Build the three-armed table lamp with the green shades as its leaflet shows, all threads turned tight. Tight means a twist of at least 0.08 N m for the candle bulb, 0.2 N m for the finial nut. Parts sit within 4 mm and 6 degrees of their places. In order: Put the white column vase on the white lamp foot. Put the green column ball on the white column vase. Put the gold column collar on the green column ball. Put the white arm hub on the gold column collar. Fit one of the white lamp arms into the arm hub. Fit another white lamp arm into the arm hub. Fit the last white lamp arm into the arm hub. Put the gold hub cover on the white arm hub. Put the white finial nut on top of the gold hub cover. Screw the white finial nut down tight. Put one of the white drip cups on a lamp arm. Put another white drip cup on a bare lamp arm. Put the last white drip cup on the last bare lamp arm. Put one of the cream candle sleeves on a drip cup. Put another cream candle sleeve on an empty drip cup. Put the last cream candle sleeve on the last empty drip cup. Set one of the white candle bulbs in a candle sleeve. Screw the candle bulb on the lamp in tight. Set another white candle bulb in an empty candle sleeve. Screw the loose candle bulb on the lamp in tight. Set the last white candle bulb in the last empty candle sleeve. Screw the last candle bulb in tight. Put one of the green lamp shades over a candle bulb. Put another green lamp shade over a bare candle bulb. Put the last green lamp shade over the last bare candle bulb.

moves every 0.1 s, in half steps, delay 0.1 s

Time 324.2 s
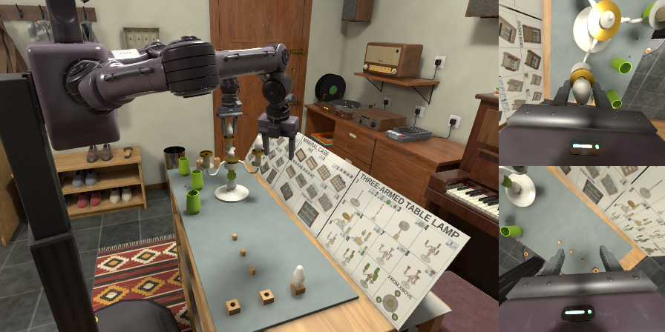C524 R519586465509598519591500458068e466515393 L473608588500600499420499439043e402524569

L492502501500394503500e511500489
L493500499502394501500e508502486
L494500498502392501500e509506489
L493502499500400500500e505502491
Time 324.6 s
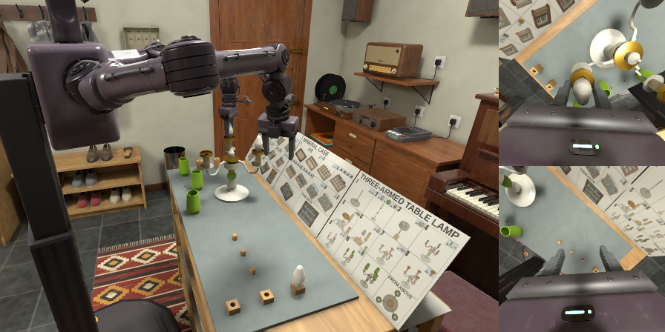C524 R519586465509598519591500458068e466514393 L473609588499600499490499401043e403524569

L493502499500438500500
hold
hold
L493502499500500500460
